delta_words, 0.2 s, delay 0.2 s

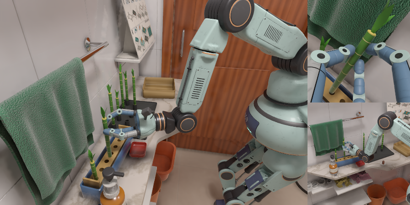R -141 384 484, -97 -1 -22, -22 -2 97, 21, tips 0 -15 147, 17 11 147, -17 11 147. Base. Camera 594, 0 51 86, 100 -1 0

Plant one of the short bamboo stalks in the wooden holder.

R left 25 down 15 near 29 ccw 2 close 15t500506498i499496499m502496499 B500500500
